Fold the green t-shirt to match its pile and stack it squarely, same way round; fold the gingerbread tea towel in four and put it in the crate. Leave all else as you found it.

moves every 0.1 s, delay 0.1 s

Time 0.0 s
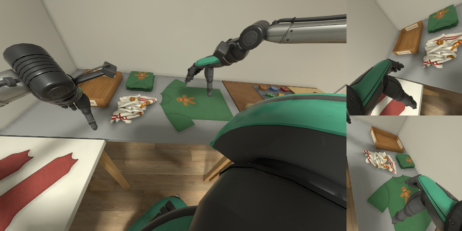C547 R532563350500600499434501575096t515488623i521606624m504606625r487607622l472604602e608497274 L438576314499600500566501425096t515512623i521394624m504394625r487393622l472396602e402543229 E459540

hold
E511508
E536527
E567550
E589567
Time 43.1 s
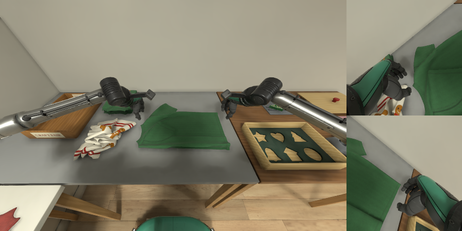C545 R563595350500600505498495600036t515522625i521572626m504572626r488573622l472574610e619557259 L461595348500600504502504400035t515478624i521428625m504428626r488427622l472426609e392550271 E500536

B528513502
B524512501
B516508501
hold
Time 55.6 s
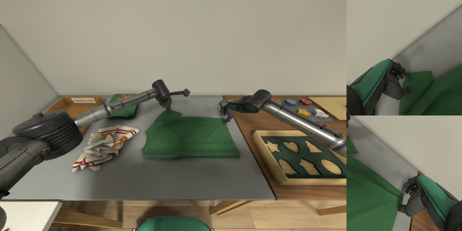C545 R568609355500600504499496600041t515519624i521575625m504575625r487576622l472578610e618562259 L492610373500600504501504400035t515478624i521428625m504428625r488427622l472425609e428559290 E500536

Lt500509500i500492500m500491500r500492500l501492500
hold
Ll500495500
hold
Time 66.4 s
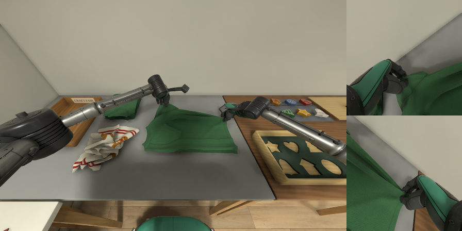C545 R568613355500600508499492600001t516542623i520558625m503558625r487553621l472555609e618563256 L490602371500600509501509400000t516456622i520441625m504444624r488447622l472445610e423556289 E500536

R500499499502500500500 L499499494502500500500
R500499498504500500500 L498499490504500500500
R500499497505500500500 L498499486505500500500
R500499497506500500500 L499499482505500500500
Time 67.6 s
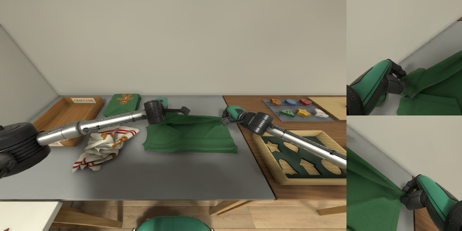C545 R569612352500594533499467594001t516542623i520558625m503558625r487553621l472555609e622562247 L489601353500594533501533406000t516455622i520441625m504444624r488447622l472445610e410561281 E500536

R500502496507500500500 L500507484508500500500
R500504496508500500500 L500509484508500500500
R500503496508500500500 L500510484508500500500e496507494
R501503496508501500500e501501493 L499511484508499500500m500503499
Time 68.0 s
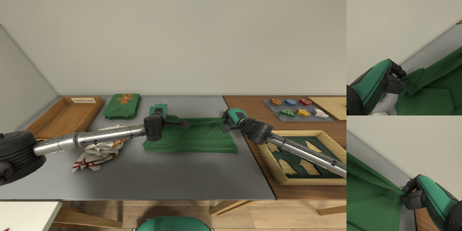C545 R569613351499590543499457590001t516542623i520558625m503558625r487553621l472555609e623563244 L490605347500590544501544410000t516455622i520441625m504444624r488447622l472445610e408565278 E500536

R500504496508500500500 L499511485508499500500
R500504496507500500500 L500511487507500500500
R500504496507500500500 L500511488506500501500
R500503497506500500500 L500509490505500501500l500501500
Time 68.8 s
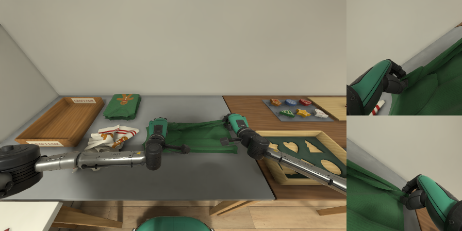C545 R569615349499582557499443582001t516543623i520558625m503558625r487553621l472555609e623566239 L490612339499582557501557418000t516455622i520441625m504444624r488447622l472446610e408571274 E500536

hold
hold
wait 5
R500499500498500500500 L499499499498500500500
R500499500495500500500t501509496i500492497m501496498r500501500l500501500 L499499499495500500500t500494497i500509497m500501499r500498500l500498500
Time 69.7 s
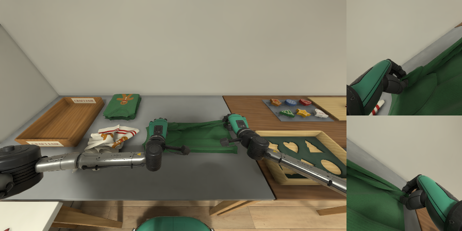C545 R568616349499582557499443582001t516543623i520558625m503558625r487553621l472555609e623566240 L490612339499582557501557418000t516455622i520441625m504444624r488447622l472446610e407571274 E500536

R500498500492500499500t500498500i501498499m501500499r500506500l500506500 L500499499492500500500t500504501i500503499m500498500r500494500l500494500
R500498500489500499500t499492502i501501500m500501500r500507500l500507500 L500499499489500500500t499511502i500499500m500496501r500493500l499492500
R499497499487500500500t499487502i500507500m500506500r500509500l500507500 L500498499488500500500t499516502i500494500m500492501r500491500l500492500
R499498499487500501500t499490501i500505500m500503500r500504500l501504500 L500498498487500500500t499510502i501496501m500497501r500496500l501496500e500491506
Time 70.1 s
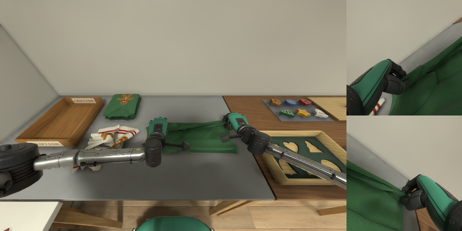C545 R569615349500589546499454589006t515537624i521558625m504559625r487559621l472561609e624563242 L490612338499589546501546411006t516462623i521441625m504441625r488441622l472439610e407569275 E500536

R499497499487500500500t500491500i500507500m500507500r500507500l501508500 L501498497487500500500t500509501i500493500m500494500r500493500l501493500
R499498499487500500500t500498500i500502500m500502500r500502500l500503500 L501498498487500500500t500503500i500497500m500497500r500497500l500496500
R498498498487500500500t500495500i500506500m500506500r500507500l500507500 L501499498486500500500t500505500i500494500m500494500r500494500l500493500
R499498497486500500500t500498500i500503500m500503500r500503500l500503500 L500499497486500500500t500501500i500498500m500498500r500498500l500498500
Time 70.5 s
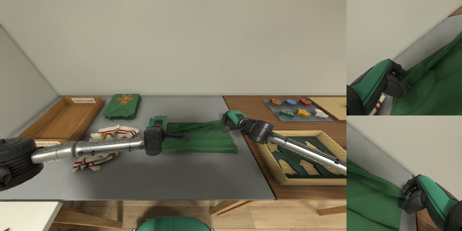C545 R568615348500596529499471596022t515528624i521565625m504565625r487565621l472567609e623561246 L490612336499596529502529404023t515472624i521434625m504435625r488434622l472432610e408566277 E500536

R499498497486500500500t500494500i500506500m500506500r500507500l500506500 L501499496486501500500t500505500i500495500m500494500r500494500l500494500
R499499497486500500500t500498500i500502500m500502500r500502500l500502500 L501499496486501500500t500502500i500498500m500498500r500498500l500498500
R499499496487500500500t500494500i500505500m500505500r500506500l500506500 L501498496487500500500t500506500i500494500m500494500r500494500l500494500
R499499496487500501500t500498500i500502500m500502500r500502500l500502500 L501498496488500500500t500502500i500498500m500498500r500498500l500498500
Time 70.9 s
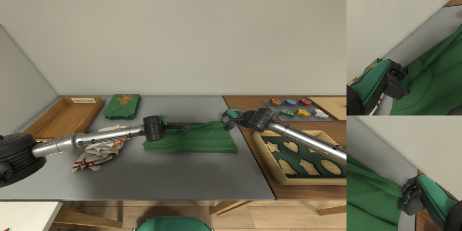C545 R568615346500600509499491600032t515523624i521570625m504570625r487571621l472573609e622561251 L490612334500600509501509400031t515476624i521430625m504430625r488429622l472427610e409564279 E500536

R499498494488500501500t500495500i500505500m500505500r500505500l500505500 L501499495488500500500t500506500i500495500m500495500r500495500l500495499e503494506
R499498493488499500500t500498500i500502500m500502500r500502500l500502500 L501499493488500500500t500502500i500498500m500498500r500498500l500498499
R499498492488499500500t500495500i500504500m500504500r500504500l500504500 L501500492488500500500t500505500i500496500m500496500r500496500l500496500
R499498493488500500500t500498500i500502500m500502500r500502500l500502500 L501499492488500500500t500502500i500498500m500498500r500498500l500498500
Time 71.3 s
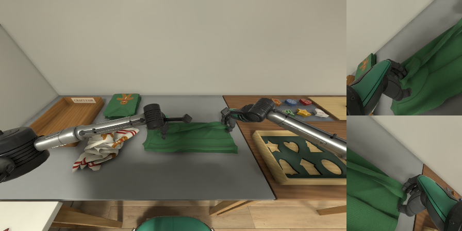C545 R568614343500600491498509600041t515519624i521575625m504575625r487576621l472577609e620561255 L491611331500600491501491400041t515481624i521425625m504425625r488425622l472423609e410562281 E500536

R499498494491500500500t500496500i500504500m500504500r500504500l500504500 L500500494491500500500t500504500i500496500m500496500r500496500l500496500
R499499495494500500500 L500499495494500500500
L500500497
R500499499499500500500 L500500499499500500500
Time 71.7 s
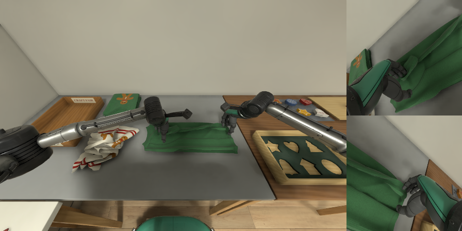C545 R567613340500598480499520598049t514515624i521579625m504579625r487580621l472582609e619561257 L491611328500598480501480402049t515485624i521421625m504421625r488421622l472418609e411562281 E500536

hold
hold
R500498500 L500500499
R500496500501500500500 L500500498
R500492501503500500500 L500500495
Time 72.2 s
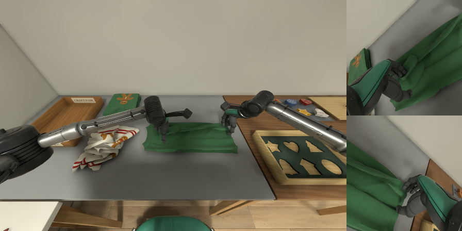C545 R567613340500598479499521598050t514515624i521579625m504579625r487580621l472582609e619561257 L491611328500598479501479402049t515485624i521421625m504421625r488420622l472418609e411562281 E500536

R501490501504500500500 L500499493
R502488501504500499500 L501499492
R501488501505500500500e505492496 L501500491
R501490501505500500500 L500500490
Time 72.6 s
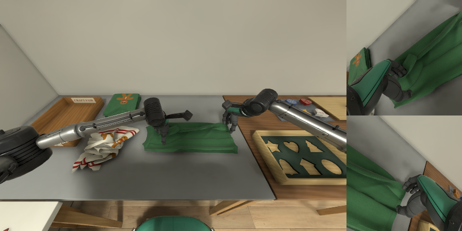C545 R568609340501599485499515599050t514515624i521579625m504579625r487580621l472582609e621559255 L491611325500598480501480402049t515485624i521421625m504421625r488420622l472418609e411563281 E500536

R502492501504500500500 L500500490
R501494501504500500500 L500500490
R501496501504500500500 L500500490
R502497501503500500500 L500500490
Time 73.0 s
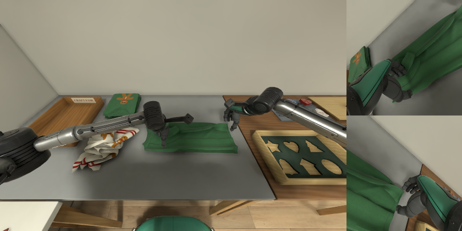C545 R568606341500600491499509600050t514515624i521579625m504579625r487580621l472582609e622557253 L491611321500598480501480402049t515485624i521421625m504421625r488420622l472418609e410563280 E500536

R502497501503500500500 L501500491
R502498501504500500500 L501499491
R502498501504500500500 L500499491
R502498501503500500500 L499499491
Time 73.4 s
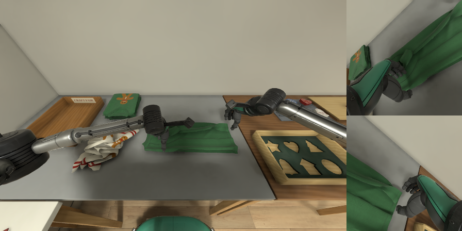C545 R569605342500600496498504600050t514515624i521579625m504579625r487580621l472582609e623556252 L492611317501598480501480402049t515485624i521421625m504421625r488420622l472418609e409564279 E500536

R502498501503500500500 L500499492
L500499494
L500499496
hold
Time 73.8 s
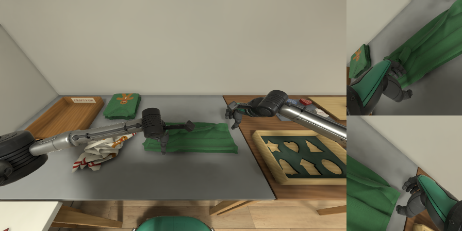C545 R570604342500600500498500600050t514515624i521579625m504579625r487580621l472582609e624555251 L492611314501598480501480402049t515485624i521421625m504421625r488420622l472418609e408564278 E500536

hold
hold
L499496500
L498493500501500500500e498494501
R500499500 L497488500503500500500
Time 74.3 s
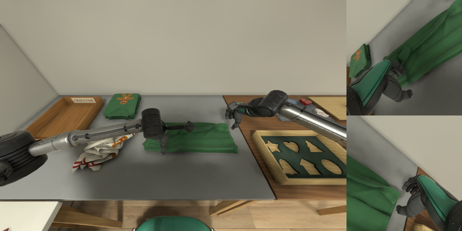C545 R570604342500600499498501600050t514515624i521579625m504579625r487580621l472582609e624555251 L491610314501598480501480402049t515485624i521421625m504421625r488420622l472418609e408563278 E500536

L496485501504500500500
L495484501504500500500
L494486502504500500500
L492488505504500500500
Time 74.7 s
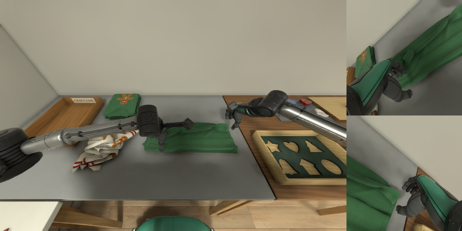C545 R570604343500600499498501600050t514515624i521579625m504579625r487580621l472582609e624556251 L489604315501599485501485401049t515485624i521421625m504421625r488420622l472418609e406561278 E500536

L489489508504500500500
L484489512504500500500
L480490515505500500500
L478491517505500500500
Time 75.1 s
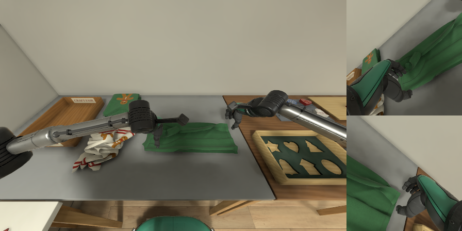C545 R570604343500600499498501600050t514515624i521579625m504579625r487580621l472582609e623556251 L484600319500600491501491400049t515485624i521421625m504421625r488420622l472418609e401558275 E500536

L478491517505500500500
L479492517504500500500
L481494515504500500500e487491490
L486495512503500500500
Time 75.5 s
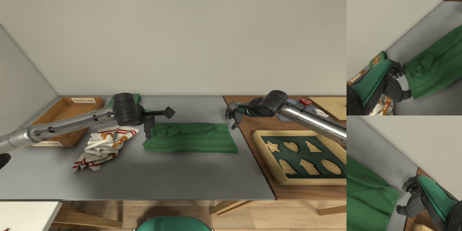C545 R570604343500600500498500600050t514515624i521579625m504579625r487580621l472582609e624555251 L475596326500600497501497400049t515485624i521421625m504421625r488420622l472418609e395555271 E500536

L490497508502500500500
L495499504
hold
hold
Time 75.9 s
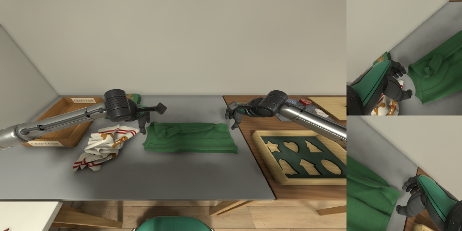C545 R570604343500600499498501600050t514515624i521579625m504579625r487580621l472582609e624556251 L471596329500600500501500400049t515485624i521421625m504421625r488420622l472418609e393554269 E500536

hold
L505500502499500500500t500502500i500499500m500499500r500499500l500499500
L510501504497500500500i500498500m500498500r500498500l500498500
L517503509494500500500
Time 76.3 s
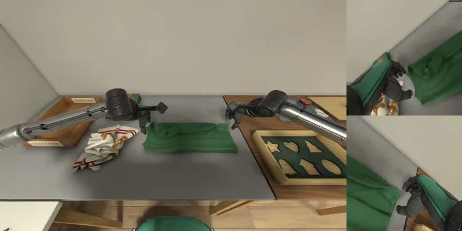C545 R570604343500600500498500600050t514515624i521579625m504579625r487580621l472582609e624556251 L473596330500600498501498400051t514486624i521420625m504420625r488419622l472417609e395555271 E500536

L522505513492500500500t501502500r500498500
L528507516491500500500i500499500
L532507517490500500500t500502500i500498500m500499500r500498500l500499500
L534508517489500500500r500499500
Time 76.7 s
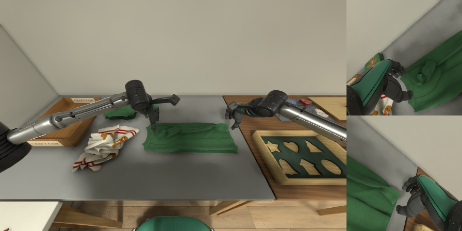C545 R570604343500600499498501600050t514515624i521579625m504579625r487580621l472582609e624556251 L484599336500599485501485401055t515488624i521418625m504419625r488417622l472416609e408557281 E500536

L533509518489500500500t500502500m500498500r500499500l500498500e540499522
L530510516490500500500i500499500r500499500
L526509514491500500500t500502500i500499500m500498500r500498500l501498500
L519510510494500500500i500499500
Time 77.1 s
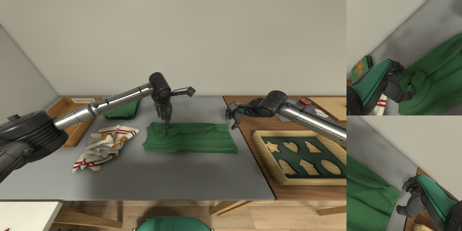C545 R570605343500600500498500600050t514515624i521579625m504579625r487580621l472582609e623556251 L497603342500595469501469405058t515490624i521417625m504417625r488416622l472414609e424557289 E500536

L512508507497500500500
L506509503499500499500
L502509500
L500510499500500500500
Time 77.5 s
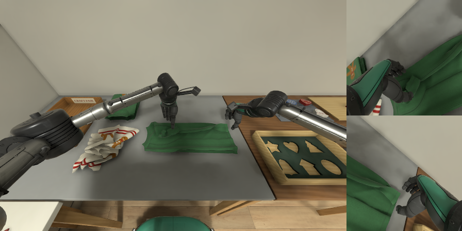C545 R570605343500600499498501600050t514515624i521579625m504579625r487580621l472582609e623556251 L500607344500594466501466406059t515491624i521416625m504416625r488415622l473413609e428558290 E500536

L500510499
L500510499
L500509499
L499507499
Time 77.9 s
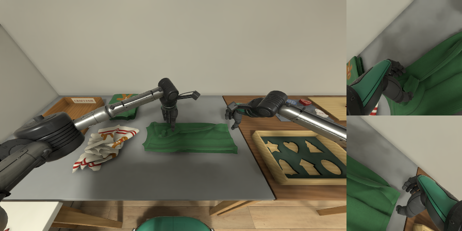C545 R570605343500600499498501600050t514515624i521579625m504579625r487580621l472582609e623556251 L500611344500594466501466406060t515491624i521416625m504416625r488415622l473413609e429560290 E500536

L500504499
L500502497
L500501496
L499500494
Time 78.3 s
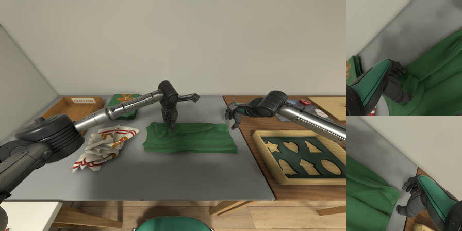C545 R570605343500600499498501600050t514515624i521579625m504579625r487580621l472582609e623556251 L500613343500594466501466406060t515491624i521416625m504416625r488415622l473413609e428561289 E500536

L499499492
L498499490
L498500488
L498500487
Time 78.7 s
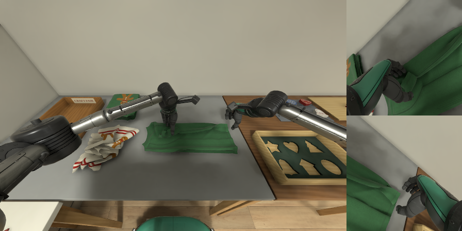C545 R570605343500600499498501600050t514515624i521579625m504579625r487580621l472582609e623556251 L499613339500594466501466406060t515491624i521416625m504416625r488415622l473413609e426562288 E500536

L499500486
L498500486e492499498
L498500486
L498499486
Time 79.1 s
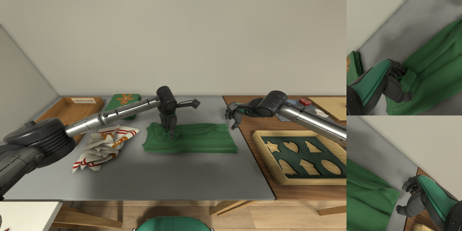C545 R570605343500600499498501600050t514515624i521579625m504579625r487580621l472582609e623556251 L499613333500594466501466406060t515491624i521416625m504416625r488415622l473413609e422562287 E500536

L498499486
L499500487
L499500489
L499500490
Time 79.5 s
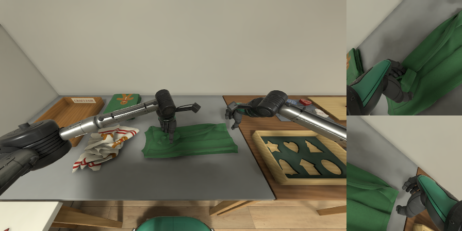C545 R570604343500600500498500600050t514515624i521579625m504579625r487580621l472582609e623556251 L498613328500594466501466406060t515491624i521416625m504416625r488415622l473413609e420563286 E500536

L499499492
L499500494
L499500496
hold
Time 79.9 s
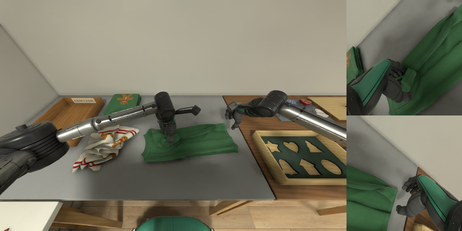C545 R570604343500600499498501600050t514515624i521579625m504579625r487580621l472582609e623556251 L498613325500594466501466406060t515491624i521416625m504416625r488415622l473413609e419563285 E500536

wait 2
R499499500501499500500t501501500i500498500m500498500r500498500l500498500
R496499500501497500500t501506500m500499500r500496500l500497500
R493499499502494500500t500503500m500498500r500498500l500498500
R490498498502491501500t500503500i500499500r500496500l500497500
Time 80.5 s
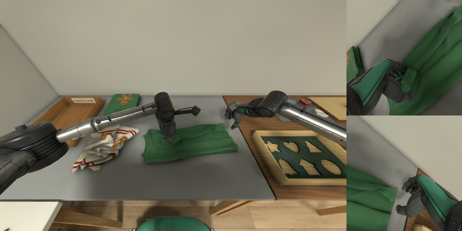C545 R569604343500600501496499600045t515518624i521578625m504578625r487577621l472579609e624556251 L498613325500594466501466406060t515491624i521416625m504416625r488415622l473413609e419563285 E500536

R487498498503489501500t500508499i500495500m500497500
R485497498504487501500t500503500i500496500m500496500r500496500l500496500
R483497498504485501500t500499500i500499500m500499500
R482497498504483501500t500503500i500498500m500498500r500497500l500496500
